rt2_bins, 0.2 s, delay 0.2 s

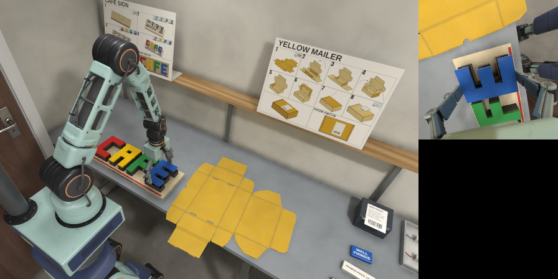R 397 -5 846, -1 -1 -100, -100 1 1, 131. Base. Camera -205 -566 1760, 66 35 -66, 51 -86 5

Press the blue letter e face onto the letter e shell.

0 129 127 123 130 129 128 34 128 128 128
